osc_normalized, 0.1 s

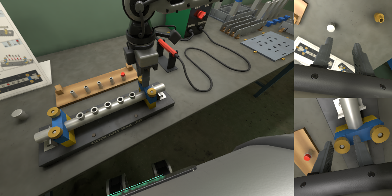R 390 -95 105, 0 0 -100, -100 -7 0, 38. L 362 332 216, 8 6 -99, -56 83 0, 37. Base. Head -17 54. Camera 110 -22 387, 57 -18 -80, -30 -95 0

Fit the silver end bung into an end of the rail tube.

[-0.001, -0.001, 0.027, 0.000, 0.000, 0.000, 0.32, 0.013, -0.001, -0.025, 0.009, -0.013, 0.030, 0.32, 0.000, 0.000, 0.000, 0.000, 0.000]
